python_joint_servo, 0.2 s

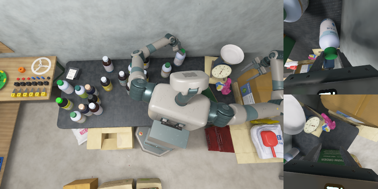R joints 58 64 -48 89 86 -105 -102, 568 -502 1156, -10 15 -98, -84 -55 0, 80. L joints 54 22 -62 69 77 -57 142, 750 28 988, 21 -59 -78, 94 34 0, 53. Torso joints 927. Base. Camera -216 107 2279, 30 12 -95, 32 -95 -2
right.servo_j([1.019, 1.111, -0.837, 1.547, 1.499, -1.827, -1.789])
right.gripper.move(0.080)
left.servo_j([0.950, 0.379, -1.077, 1.201, 1.350, -0.994, 2.481])
left.gripper.move(0.053)
torso.move(0.927)
base.move(0.000, 0.000, 0.000)

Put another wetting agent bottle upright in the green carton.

right.servo_j([1.019, 1.112, -0.837, 1.549, 1.500, -1.827, -1.788])
left.servo_j([1.021, 0.420, -1.060, 1.318, 1.359, -1.079, 2.588])
left.gripper.move(0.043)
